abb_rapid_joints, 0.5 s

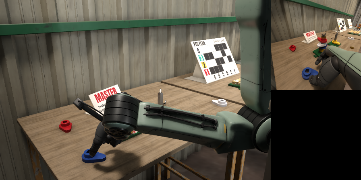R joints -72 -15 122 -49 -97 119, 353 256 57, 42 35 -84, 67 -74 2, 29, tips 19 23 149, 19 90 150, 8 52 89, -13 49 80. Torso joints 680. Base. Camera -238 414 427, 86 -42 -31, -44 -90 -3
MoveAbsJ [-71.9,-15.0,122.2,-49.2,-97.1,119.4], vmax, fine, tool0;
g_MoveTo 29.2;
Set_thumb [19.3,22.7,148.7];
Set_index [19.4,89.6,150.0];
Set_middle [8.4,52.4,89.3];
Set_ring [-13.4,48.8,79.7];
Set_torso [680.0];
Set_base [0.0,0.0,0.0];

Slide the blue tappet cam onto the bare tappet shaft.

MoveAbsJ [-68.8,-11.3,114.2,-48.3,-92.0,120.6], vmax, fine, tool0;
g_MoveTo 17.5;
Set_thumb [19.8,29.8,148.2];
Set_index [19.9,82.9,149.5];
Set_middle [8.4,52.3,88.3];
Set_ring [-13.4,48.8,78.3];
Set_base [0.1,0.0,0.0];
